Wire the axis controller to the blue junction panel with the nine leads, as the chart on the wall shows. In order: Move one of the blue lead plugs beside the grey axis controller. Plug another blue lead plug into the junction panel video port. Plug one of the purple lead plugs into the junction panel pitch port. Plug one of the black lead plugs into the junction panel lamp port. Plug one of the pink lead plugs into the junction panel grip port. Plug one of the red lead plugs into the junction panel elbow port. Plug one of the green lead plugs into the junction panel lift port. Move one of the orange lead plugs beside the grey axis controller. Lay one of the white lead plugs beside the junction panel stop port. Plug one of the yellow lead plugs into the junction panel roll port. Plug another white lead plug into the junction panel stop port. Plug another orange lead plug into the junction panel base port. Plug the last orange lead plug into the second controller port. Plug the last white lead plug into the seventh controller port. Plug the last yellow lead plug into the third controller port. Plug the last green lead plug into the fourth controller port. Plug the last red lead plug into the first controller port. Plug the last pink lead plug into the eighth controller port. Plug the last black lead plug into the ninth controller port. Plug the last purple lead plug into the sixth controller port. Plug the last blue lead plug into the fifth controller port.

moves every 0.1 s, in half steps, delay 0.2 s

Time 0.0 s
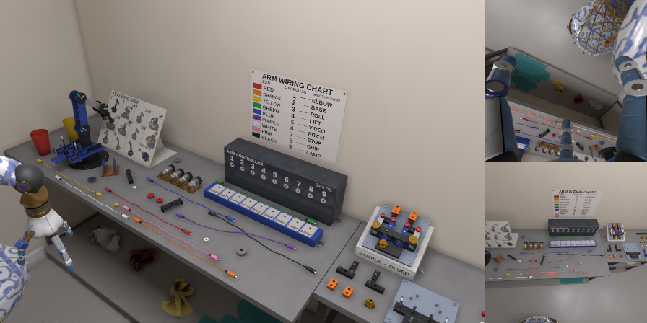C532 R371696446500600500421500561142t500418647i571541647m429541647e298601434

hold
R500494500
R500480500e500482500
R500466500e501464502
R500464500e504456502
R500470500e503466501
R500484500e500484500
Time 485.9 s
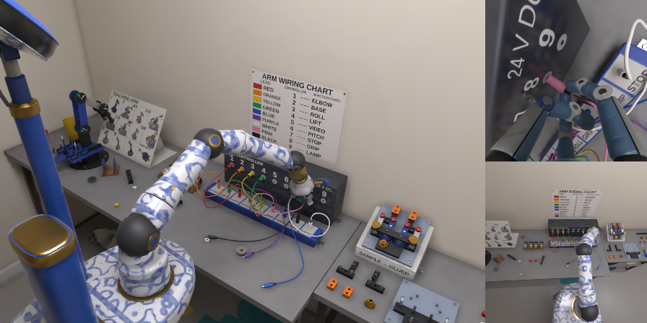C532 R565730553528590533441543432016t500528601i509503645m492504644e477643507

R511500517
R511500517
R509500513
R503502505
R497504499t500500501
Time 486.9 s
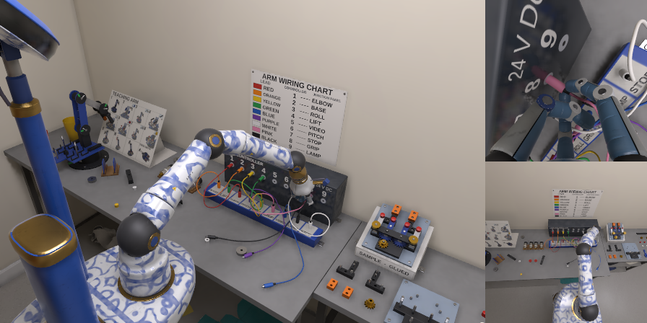C532 R565730554529590533442544432015t500528602i509502644m491502643e477643507

Rt500500499i499502498m501501498
Ri509505499m491505499
Ri509505499m491505499
Ri509505498m491505498
Rt500500501i503503502m497502502
Ri498501503m502500503
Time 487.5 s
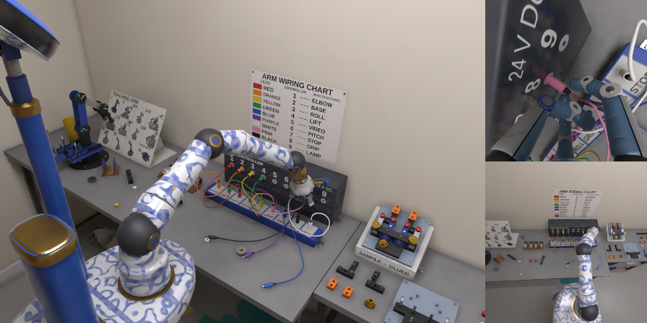C532 R565730554529590533442544432027t500528601i517507643m483507642e477643507

Ri495499503m506499503
Ri496499502m504500503
Ri497500501
Rm501500501
hold
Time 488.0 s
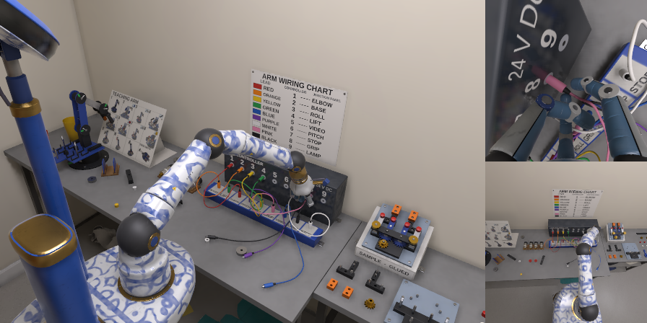C532 R565730554529590533442544432025t500528602i515507646m486508646e477643507

hold
R501494502
R504490502
hold
hold
hold
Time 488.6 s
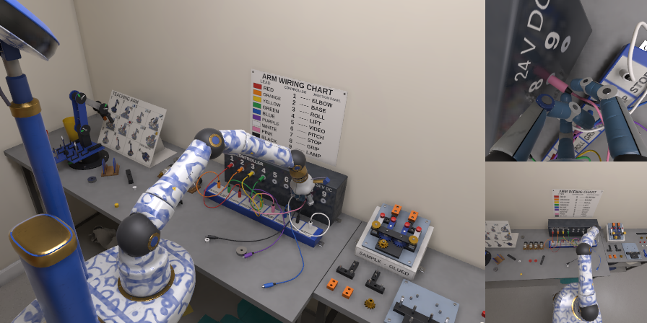C532 R566729554529590533442544432024t500528602i513508646m487508647e477643507

Ri484491492m515491492
hold
Ri486491491m516491490
Ri482491487m519491487
hold
Ri482493488
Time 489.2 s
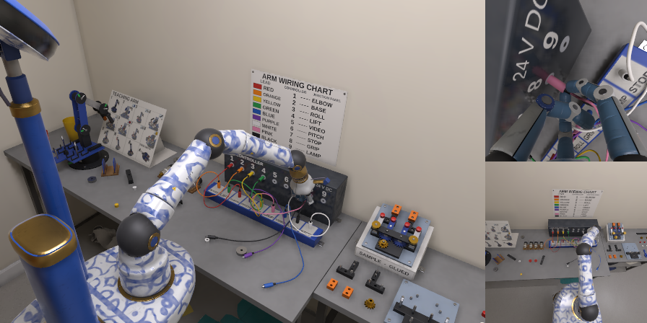C532 R565729554528590533442544432016t500528602i509502644m491503644e477643507

Ri482494489m518493489
Rt500500499
Ri482495489
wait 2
R504498507
R508498509
R511498512
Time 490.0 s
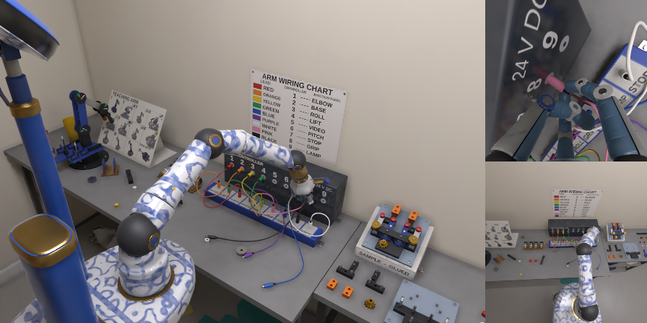C532 R565729554528590533442543432015t500528601i508502643m491503644e477643507

R511498517
R512498518t500500501
R513500520
Rt500500499
R509500513
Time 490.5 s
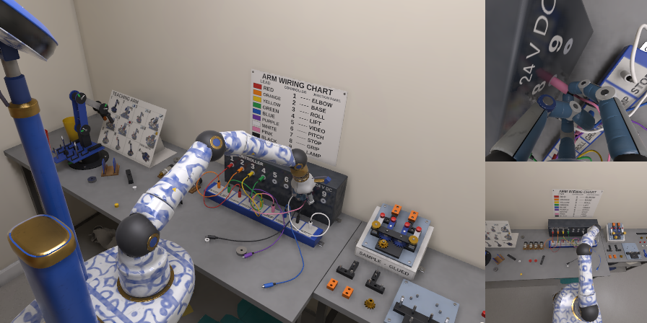C532 R567729555528590533441543431020t500528602i508508644m491510645e479645507

R504502507
R501502502
R499502498
R498502497
hold
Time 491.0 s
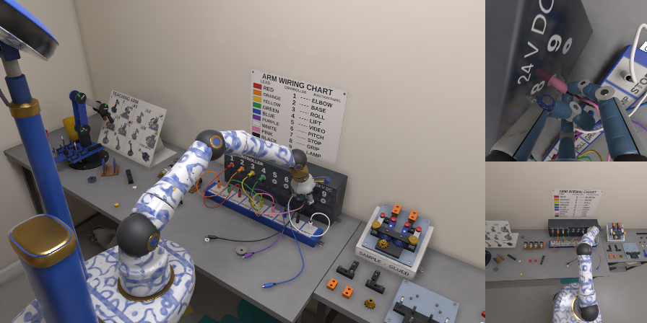C532 R566729554528590533442543431017t500528601i508505644m490506645e478643507

hold
hold
Rt500500502i500501498m501500498
Rt500499500i509505499m491505499
Rt500500499i509505499m491505499
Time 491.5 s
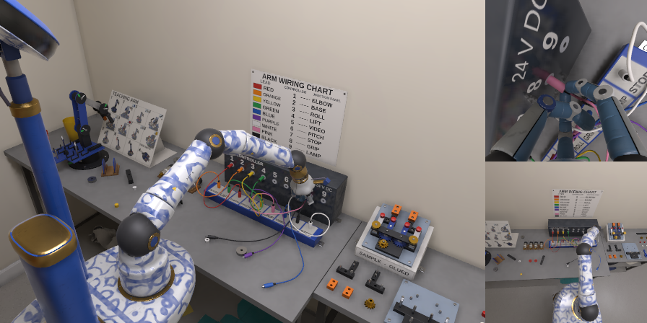C532 R566730554528590533442544432016t500528601i508502644m490504645e478643506

Rt500500499i509505498m490504498
Ri503502502m498501501
Rt500500501i498500504m503499503
Ri495499502m506498502
Rt500500502i496499502m505499502
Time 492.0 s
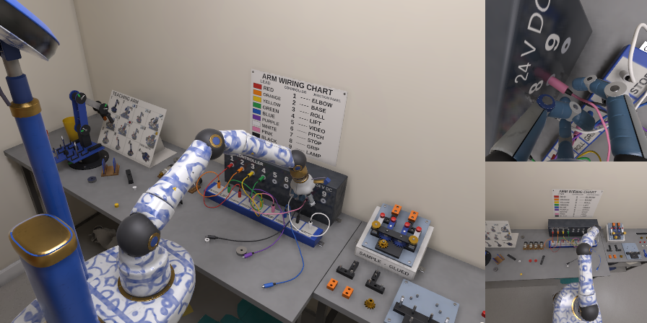C532 R566729554529590533442544432030t500528601i518508643m481509644e478643506

hold
hold
hold
R484474484
R467452469500498500500
R445454462494486502500e458438487
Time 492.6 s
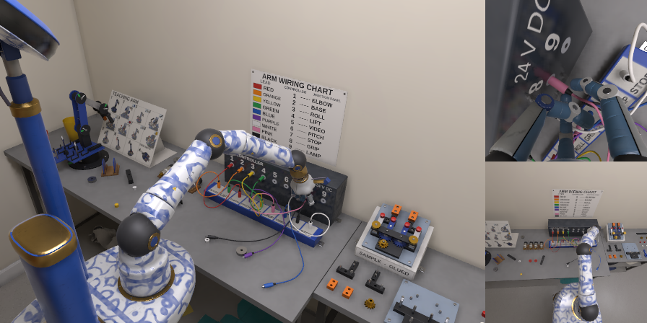C532 R566729554529590533442544432024t500528603i514507646m486508647e478643506

R428466464487470502500e453442488
R414480469479450502500
R405490470475434502500
R403500471476426504500
R402504472480424506500
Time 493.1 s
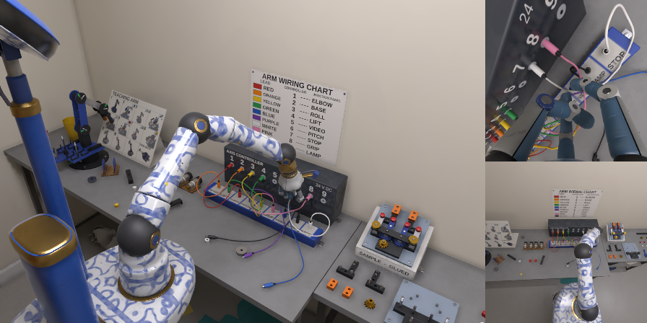C532 R547719544520593531465536414024t500528603i514507646m486508647e465624501

R402508472483424507500
R401514470486422507500
R402522472490420509500
R404526473493420512500
R404530473497422514500
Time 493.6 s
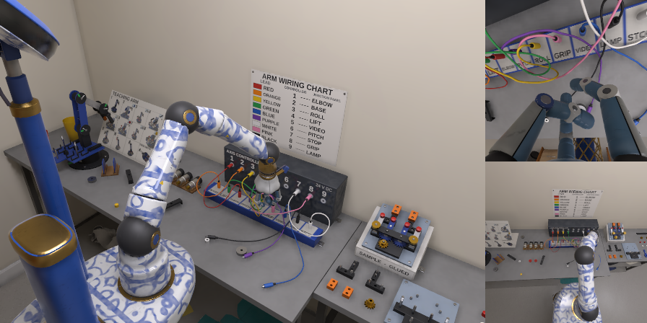C532 R522721537500597523525522406024t500528603i514507646m486508647e460616496

R407536473500422514500
R410540474506422516500
R411546475508426516500e512510504
R422556478508436516500
R437566482507452514500
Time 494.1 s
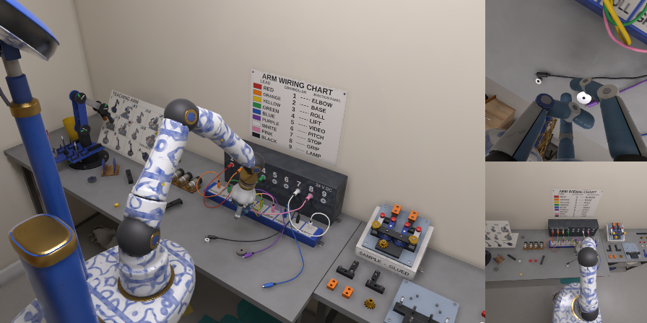C532 R493732529474596512583529453024t500528603i514507646m486508647e461613492

R463566489506474508500
R484558494502490503500
R496534498
R502510499
hold
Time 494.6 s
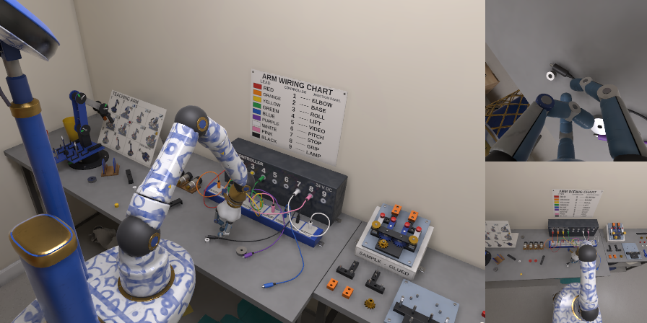C532 R481748525463593507591537482024t500528603i514507646m486508647e468622498

hold
R488516511500488500500
R477532520500478500500
R480538516500484500500
R490532507
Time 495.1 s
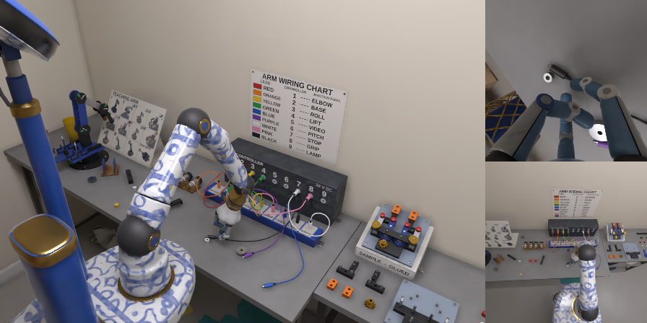C532 R479751527463593505592537487023t500528603i514507646m486508647e468625500

R497518499
Ri501504503m499504503
Ri502509504m497508504
Ri501512505m497511505
R496512501t500500499i502515505m496514505
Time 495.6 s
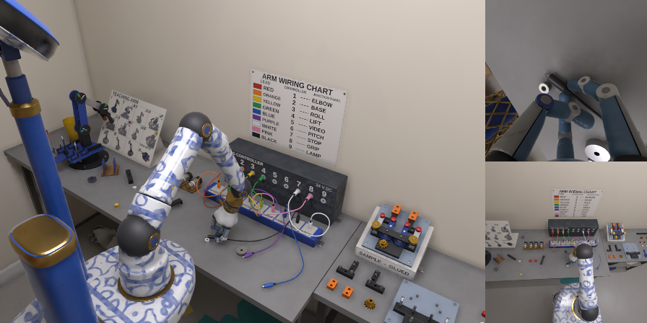C532 R478755528463593503592537492020t500528603i512504645m488504645e468627502

Rt500500498i496511503m502511504
Ri481493488m520493488
hold
Ri485494489m516494489
Rt500500501i486500493m514500493
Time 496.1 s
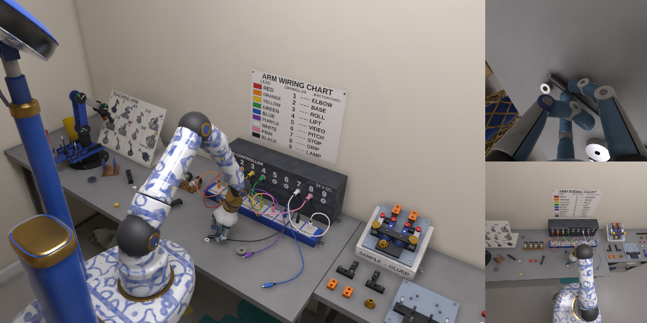C532 R477756528463593503593537492015t500528601i508503644m491503644e468627502

Ri487502494m514502494
Ri487502495m513502495
hold
hold
Rt500500499i488501495
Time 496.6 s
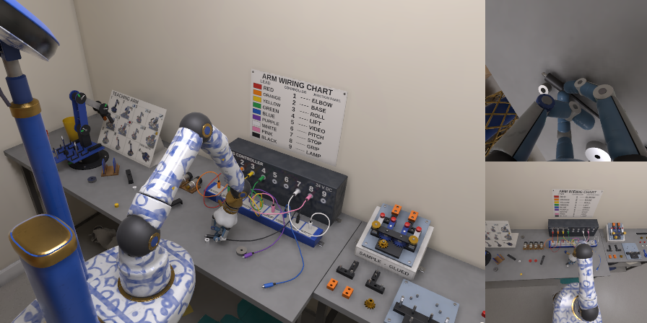C532 R477756528463593503592537492014t500528601i508501642m491500643e468628502

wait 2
R497486499
R497468499
R500460500t500500501i487498493m514499493
R502462499i485497491m515497491
R500478500i484496490m516496490
R500492500m517495489
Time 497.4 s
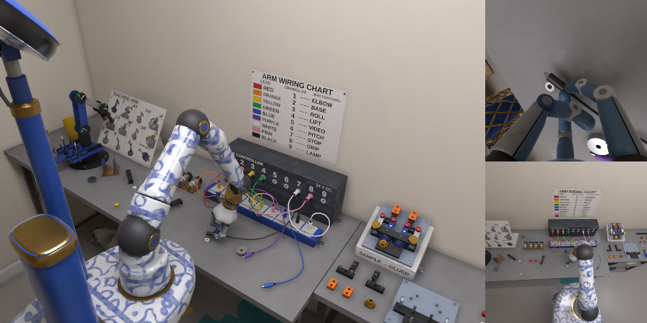C532 R477749528463593503592537492015t500528602i508502643m491502644e465622499

Ri484496489
Rt500500499i483496489
R500496500
R500468500
R502436496500502500500
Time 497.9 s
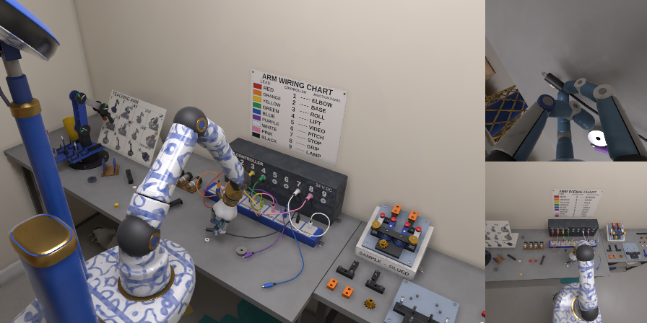C532 R477748528463593503592537492014t500528602i508500642m491500643e465622499

R509410482498510497500
R521398464495518496500
R537404441493532493500
R553418421491546490500
R566436408491554490500
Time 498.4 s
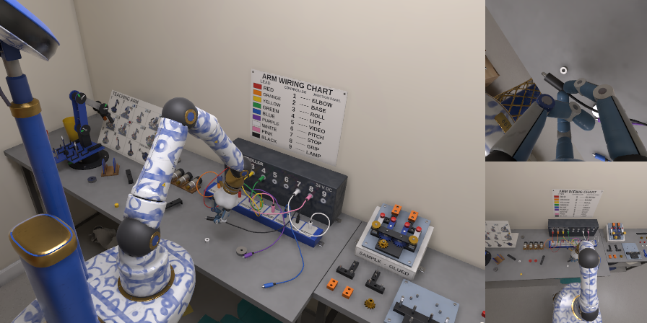C532 R481726523466594505592534481014t500528601i508500642m491500643e457606484

R577454403491556490500
R587470403491558490500
R595478412492560491500e512496482
R607472445494558492500
R617464484496558491500
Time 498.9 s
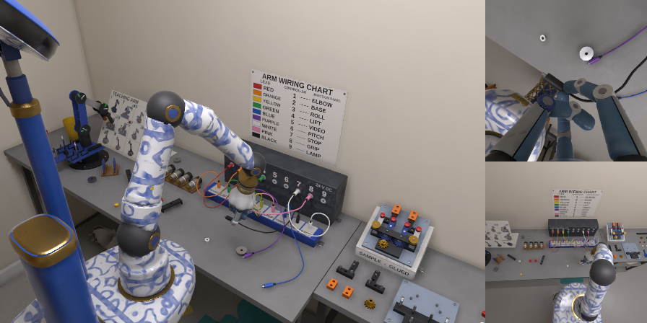C532 R502712497480597513572523435014t500528601i508500642m491500643e456599470

R615460524499560491500
R607456556502560492500
R599456576504560492500
R595458583507560493500
R596466585509558492500
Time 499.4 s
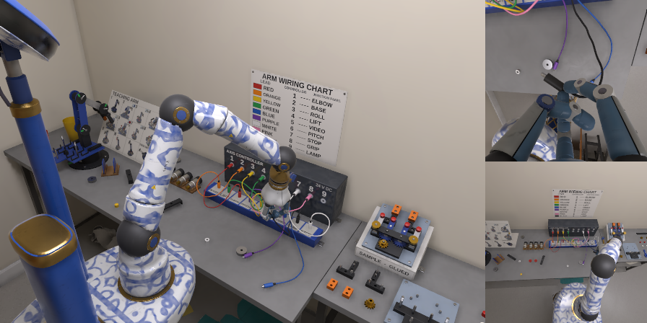C532 R532701501495598519527520406014t500528601i508500642m491500642e464605478

R595480583510556493500
R587510579514554496500
R576542570514552496500
R560568554514548496500
R546584539514542496500
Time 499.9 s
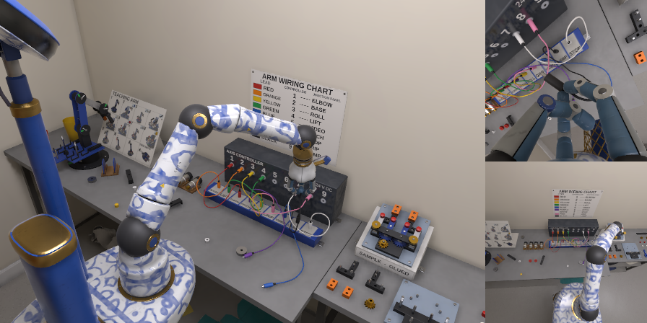C532 R557698523510596525476527407014t500528601i508500642m491500642e475620491

R535590530514534496500e520550530
R530590526511526498500
R527576530506516498500
R528560534505508497500
R527546537
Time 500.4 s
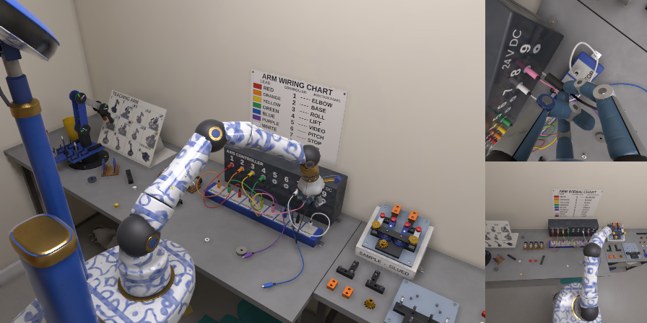C532 R568720534520593529448536422014t500528601i508500642m491500642e482635498

R525534534
R515520519
R504508507
hold
hold
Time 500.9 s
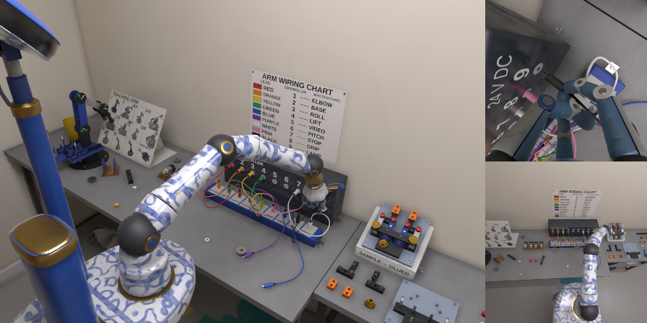C532 R574729541522593530447537424014t500528601i508500642m491500642e487644500

hold
hold
hold
hold
hold
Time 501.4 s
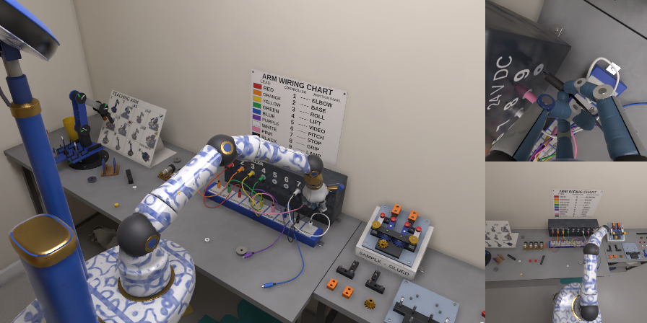C532 R574729541522593531447538424014t500528601i508500642m491500642e487644500

hold
hold
R504502507
R507504514502500499500
R510502515
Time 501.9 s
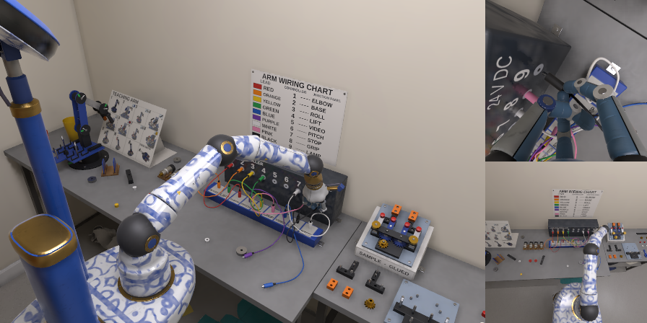C532 R574729542522593531447538424014t500528601i508500642m491500642e487645500

R509496513
R508496512502500499500
R508498512
R506498513
hold
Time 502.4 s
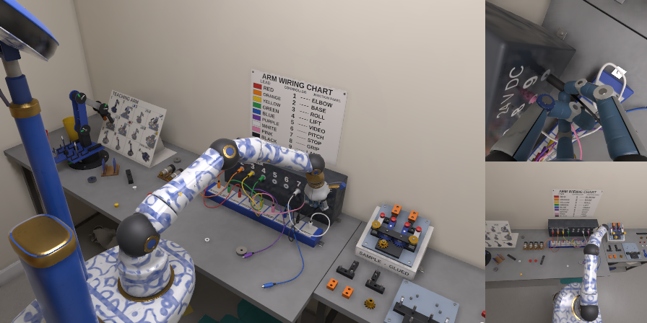C532 R577729544522592531447539425014t500528601i507502642m491503643e489648500

hold
hold
R503500512
R506500516
R508498519
R511498519
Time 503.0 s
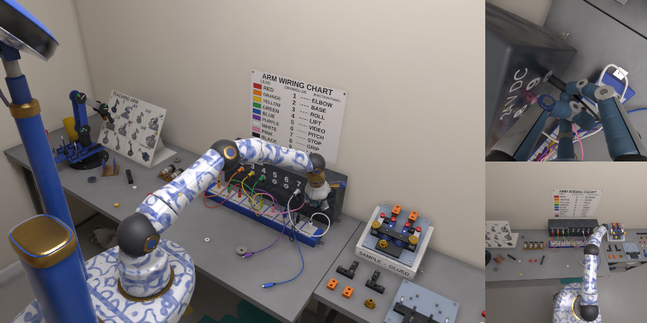C532 R577729545522592531447538425015t500528601i507505643m492505643e489649500

R511500519t500500501
R511500519m517490489
Rm517490489
R507504514
R502504506
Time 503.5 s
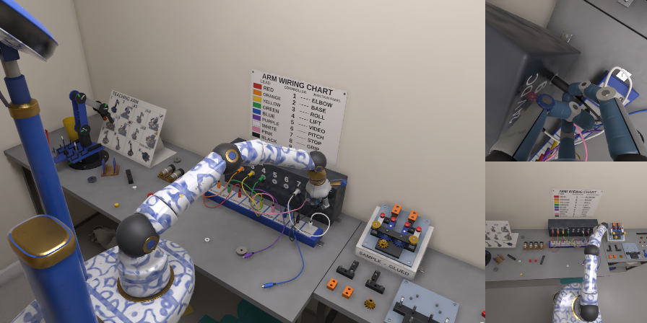C532 R578728547522593531447538424019t500528602i507509644m491509644e491652499

R494506499
R493504497
R495502496t500500499
R497502499i483494489m516494489
Rm517496490
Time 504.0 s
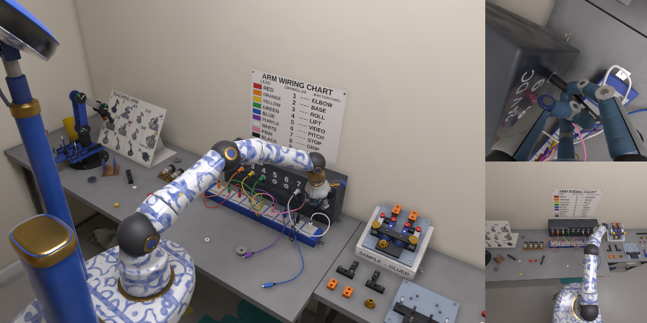C532 R577729546523592532447539425015t500528602i508504643m492503643e489649500

Rt500500501i483497490
Rm517496489
Ri501502499m499502499
Ri510505500m490506500
Ri509505499m491505499
Rt500500499i510505499m489506500
Ri503503503m497502503
